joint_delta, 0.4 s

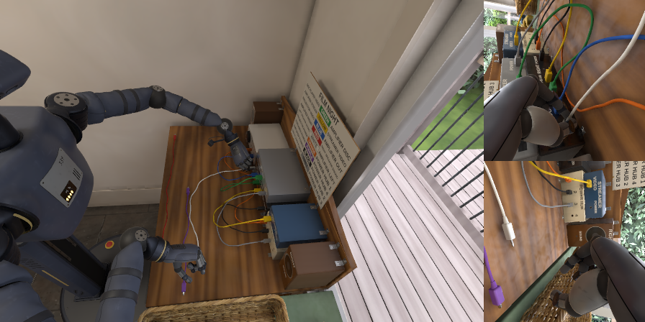R joints 70 50 -98 136 12 -94 49, 455 -206 97, 31 -55 -77, 89 46 3, 16, tips 15 25 124, 15 69 125, 6 44 74, -10 40 66, -21 39 59. L joints 69 47 -87 65 128 -35 -115, 687 263 39, 63 -2 -78, 2 100 0, 0, tips 20 -39 124, 17 -55 125, 7 -45 63, -10 -43 56, -22 -41 51. Torso joints 678. Base. Camera 501 -439 870, 14 66 -74, 99 -12 9

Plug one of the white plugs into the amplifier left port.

R500499501494503505498500t500500501i500500500m500500500r500500500l500500500 L498479513459507487480501t497495498i500505498m500500501r500500500l500500500
